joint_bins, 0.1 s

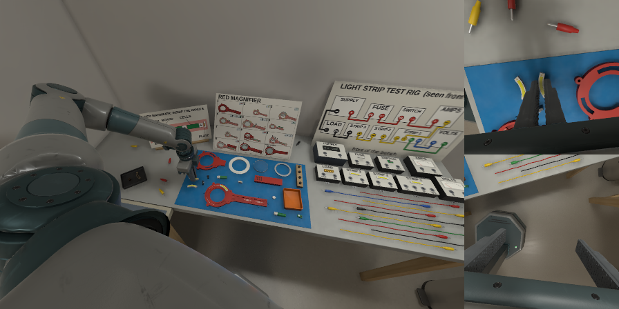R joints -15 124 15 121 -62 72 -145, 449 -426 431, 0 0 -100, 0 -100 0, 128. L joints 63 74 -105 113 -116 57 -17, 410 456 22, 0 0 -100, 91 42 0, 10. Torso joints 898. Base. Head 33 50. Camera 119 43 756, 54 35 -77, 55 -84 0

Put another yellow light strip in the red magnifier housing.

128 128 128 128 128 128 128 255 129 129 130 133 128 132 135 14 128 128 128 128 128 128
